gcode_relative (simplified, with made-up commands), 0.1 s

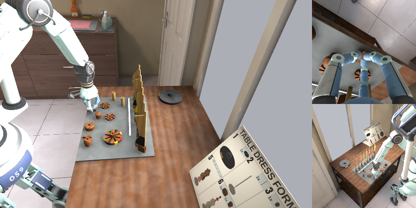R 135 423 23, 0 0 -100, -38 93 0, 4, tips 0 -15 146, 5 4 144, -6 4 144. Base. Camera 644 -310 717, -16 78 -61, 97 25 7

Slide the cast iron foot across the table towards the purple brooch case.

G91 G1 X-2.7 Y0.3 Z0.0 A0.0 B0.0 C0.0 S19.1
M100 (middle) -1.0 0.0 0.0
